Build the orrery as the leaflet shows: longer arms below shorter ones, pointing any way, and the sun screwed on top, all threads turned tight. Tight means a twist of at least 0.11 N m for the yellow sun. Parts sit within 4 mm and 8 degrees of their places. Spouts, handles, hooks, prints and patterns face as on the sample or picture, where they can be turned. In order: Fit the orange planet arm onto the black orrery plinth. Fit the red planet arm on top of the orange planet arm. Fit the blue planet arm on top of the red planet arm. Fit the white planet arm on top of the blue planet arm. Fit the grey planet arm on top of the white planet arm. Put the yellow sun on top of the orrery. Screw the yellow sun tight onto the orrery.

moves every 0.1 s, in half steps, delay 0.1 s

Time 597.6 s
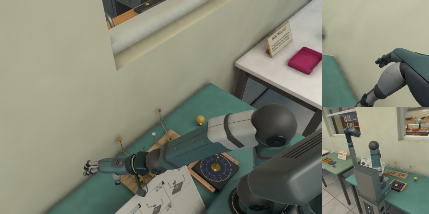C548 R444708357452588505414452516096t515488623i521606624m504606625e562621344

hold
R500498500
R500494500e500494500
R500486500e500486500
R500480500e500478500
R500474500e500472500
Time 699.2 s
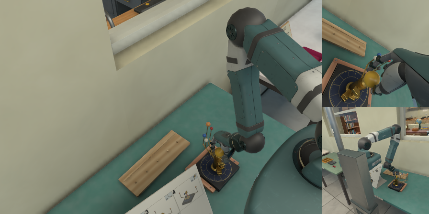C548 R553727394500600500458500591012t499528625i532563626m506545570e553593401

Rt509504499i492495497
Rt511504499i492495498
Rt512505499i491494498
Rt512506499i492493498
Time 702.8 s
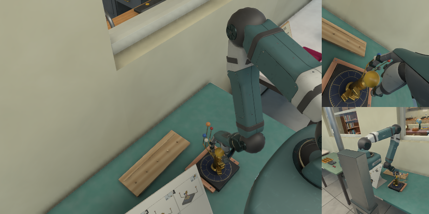C548 R553727394500600500458500591013t497527625i534564625m506545570e553593401

Rt507505500i495493498
Rt508504500i495493498
Rt509504500i494494498
Rt510504499i492495498
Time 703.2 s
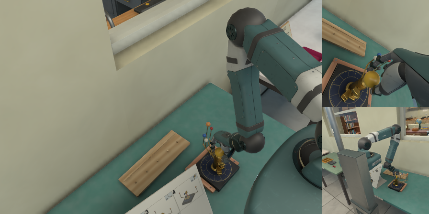C548 R553727394500600500458500591012t499527624i531563625m506545570e553593401

Rt511504499i491495498
Rt512505499i491494498
Rt512506499i492493498
Rt510507498i493492497
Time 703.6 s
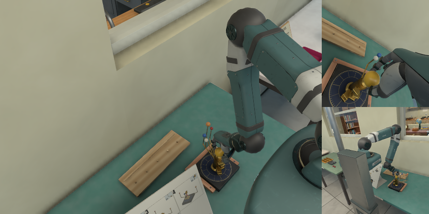C548 R553727394500600500458500591020t509522625i521568626m506545570e553593401

Rt508508498i496492498
Rt504506498i499493498
Rt502501499i500499499
Rt501496500i499503500
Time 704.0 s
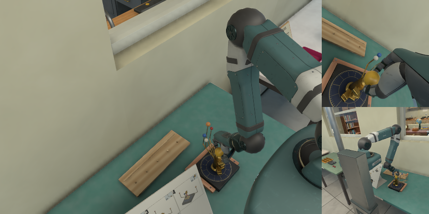C548 R553727394500600500458500591021t516521624i515569625m506545570e553593401

Rt501496500i499503500
hold
Rt499498500i500501500
Ri501501500
Rt500501500i501500500
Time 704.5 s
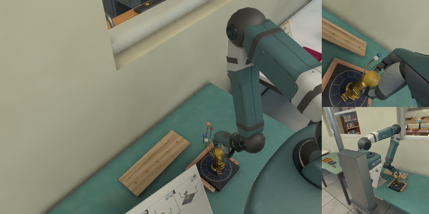C548 R553727394500600500458500591027t516517624i515573625m506545570e553593401

Rt500501500i500501500m500500501
Rt498502500i500502500m500499504
Rm500500502
Rt499505500i500495500m500499503
Ri500495500
Rt500504500i500495500
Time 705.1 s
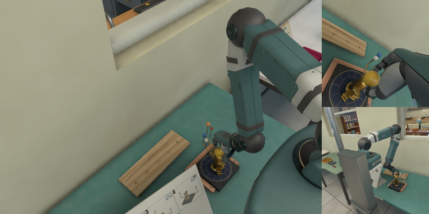C548 R553727394500600500458500591025t515519624i515573625m506544573e553593401

Rt500501500i500498500
Rt500505499i501495499m500500499
Rt501509498i502491498m500500497
Ri501491498
Rt501509498i501491498m500500497
Rt501509499m500500497
Rm500500497
Rm500500497
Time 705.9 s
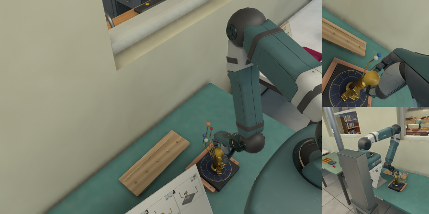C548 R553727394500600500458500591020t515522624i515570625m507543570e553593401

hold
Rm500500497
hold
Rm500500497
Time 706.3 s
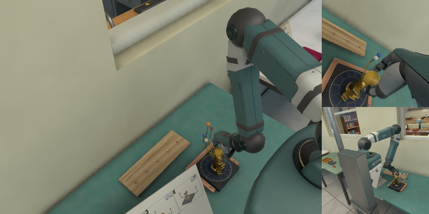C548 R553727394500600500458500591020t515522624i515570625m507543566e553593401

hold
hold
Rm500501499
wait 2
Rt501507499i501493499m500500501
Rt500498500i500502500m500499502
Rt499495500i501505500m500499503
Rt494497500i506503500m500500503
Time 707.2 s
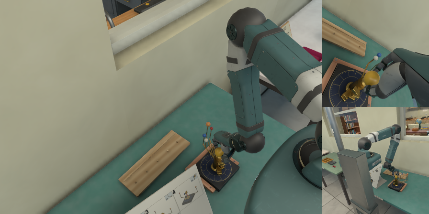C548 R553727394500600500458500591022t515521624i515571625m507544564e553593401

Rt487501500i513499500
Rt483506500i516494500m500500502
Rt485508500i513493500m500500502
Rt494509500i505492499
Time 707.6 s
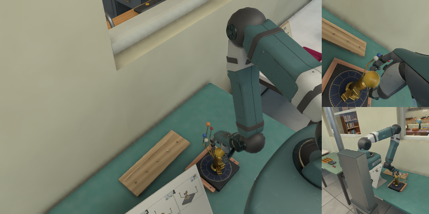C548 R553727394500600500458500591023t502520625i528571625m507544567e553593401

Rt503511500i498490499m500500501
Rt509512500i494489498m500500501
Rt510507500i494491498
Ri494492498m500500501
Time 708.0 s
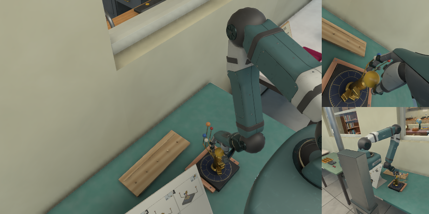C548 R553727394500600500458500591009t497529625i533563625m507544569e553593401

Rt510505499i493493497
Rt511506499i493493497
Rt512506498i492493497
Rt513507498i491493497
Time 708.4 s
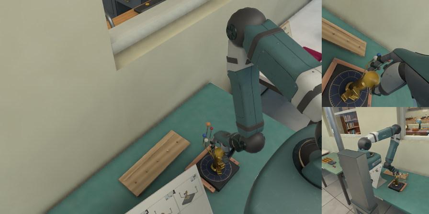C548 R553727394500600500458500591014t501526625i529565625m507544570e553593401

Rt513508498i491492498
Rt512510498i493491498
Rt510511498i496491498
Rt505499500i497501500
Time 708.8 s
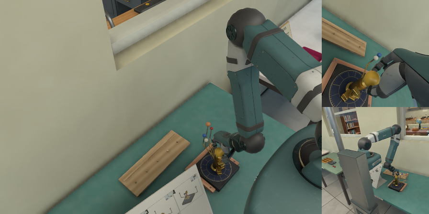C548 R553727394500600500458500591019t512522625i518569625m507544570e553593401

Rt503497500i498504500m500500501
Rt502495500i499505500
Rt497497500i502503500
Rt489499500i510500500
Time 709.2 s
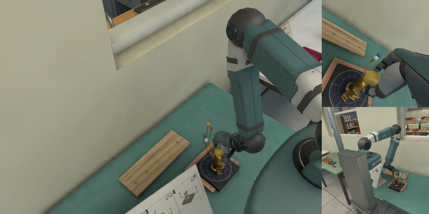C548 R553727394500600500458500591024t517519625i514573625m507544571e553593401

Rt482504500i516496500
Rt482508500i517492500
Rt489509499i510492499
Rt499511500i501491499
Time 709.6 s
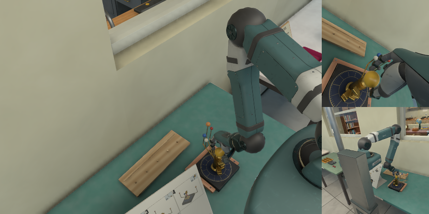C548 R553727394500600500458500591022t499521625i531570626m507544571e553593401

Rt507512499i495489498
Rt508511499i493489498
Rt509506500i494492498
Rt510505500i494493498
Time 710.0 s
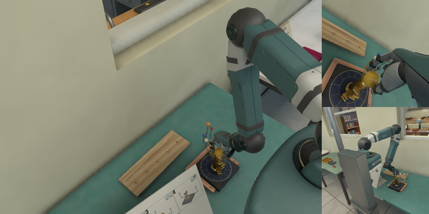C548 R553727394500600500458500591009t498529624i532563625m507544571e553593401

Rt511506499i493493497
Rt512506499i492494497
Rt513507498i492493497
Rt513508498i492492497
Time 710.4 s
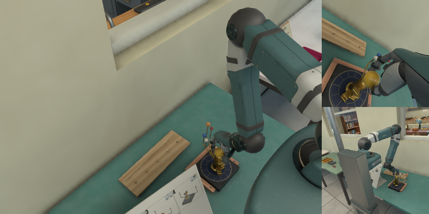C548 R553727394500600500458500591015t503525625i527566625m507544571e553593401

Rt512509498i492491498
Rt511510498i494491498
Rt509511498
Rt504498500i498502500
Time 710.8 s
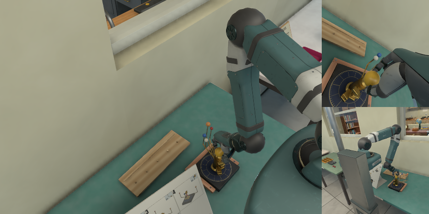C548 R553727394500600500458500591020t513522625i516569625m507544571e553593401

Rt503495499i499505500
Rt500495500i500505500
Rt493498500i507502500
Rt484502500i514498500
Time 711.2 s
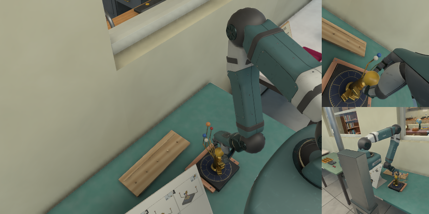C548 R553727394500600500458500591026t517518624i514574625m507544571e553593401

Rt481507500i518493500
Rt485509500i513492500
Rt495510500i505491499
Rt504512499i497489498
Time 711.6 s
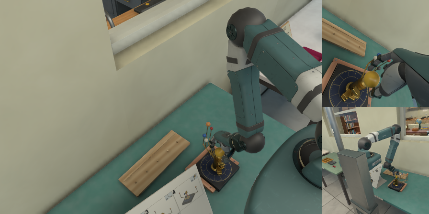C548 R553727394500600500458500591021t499521625i531570626m507544571e553593401

Rt508512499i493489497
Rt509507500i494492498
Rt509506500i494492498
Rt510506500i493493498
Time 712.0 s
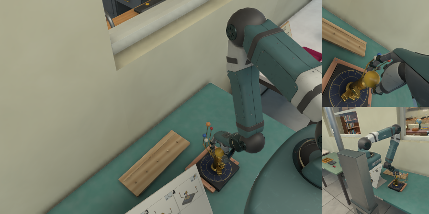C548 R553727394500600500458500591010t498529624i532564625m507544571e553593401

Rt511506499i492493498
Rt513506498i492493497
Rt513507498i492493497
Rt513509498i492492497
